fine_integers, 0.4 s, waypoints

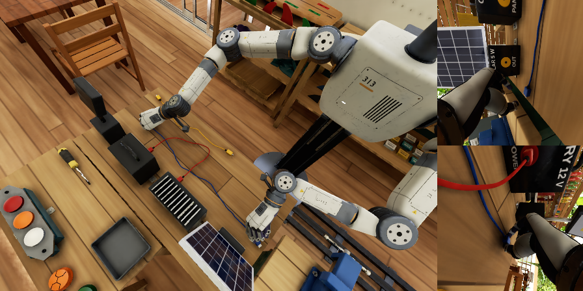R 565 -650 15, -3 -70 -72, 100 -4 0, 4, tips 15 33 124, 17 60 125, 6 43 69, -10 40 61, -21 40 55. L 595 29 59, 32 64 -69, -89 45 0, 18, tips 15 -24 125, 15 -71 125, 6 -44 74, -10 -40 66, -21 -40 59. Base. Camera 775 -95 791, -41 -27 -87, -68 73 9
56453,-64979,1515,18052,17444,-7380,398,1530,3267,12390,1715,5995,12495,639,4334,6865,-990,4021,6078,-2077,3958,5506,59538,2891,5856,-12598,20466,5387,1833,1512,-2376,12460,1538,-7059,12528,613,-4359,7401,-1012,-4041,6612,-2119,-3956,5904,0,0,0

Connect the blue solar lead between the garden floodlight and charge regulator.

56025,-65106,1915,18052,17454,-7381,0,1727,5037,11797,1905,4339,11825,640,4336,6480,-988,4118,5696,-2110,4071,5243,59454,2868,5853,-12552,20502,5336,1805,1551,-2309,12478,1530,-7016,12526,572,-4378,7340,-1016,-4040,6608,-2108,-3983,5814,2,19,-5
